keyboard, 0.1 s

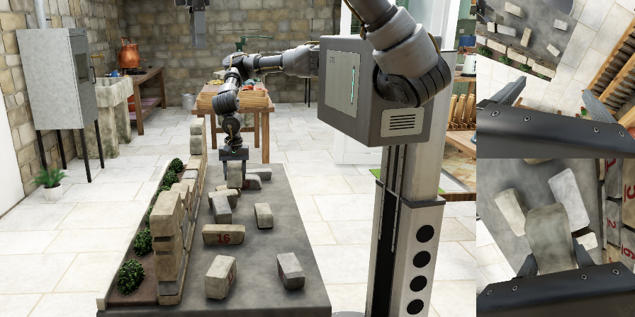R -29 546 1405, 1 100 -1, -100 1 3, 56. L -90 32 919, 0 100 0, 19 0 -98, 110. Base. Camera 702, -1 32 95, 100 3 0

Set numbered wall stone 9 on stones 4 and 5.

R> a25 r7 s15 q1 x12
